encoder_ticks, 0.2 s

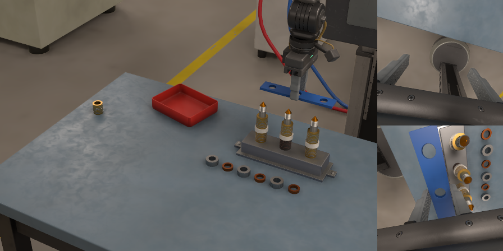R joints 120 17 -111 108 -70 23 -87, 489 -127 1032, 1 -1 -100, 100 -5 1, 37. L joints 136 36 -100 140 -72 37 -163, 346 215 1117, 0 0 -100, 0 -100 0, 110. Torso joints 713. Base. Camera 1846 272 1851, -74 -39 -55, -46 89 -1
3409,2241,786,3280,1248,2306,1054,37,3594,2460,913,3641,1232,2469,190,110,713,0,0,2048

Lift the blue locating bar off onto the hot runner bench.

3368,2247,782,3359,1275,2238,1126,29,3591,2460,912,3642,1232,2466,190,110,715,0,0,2048
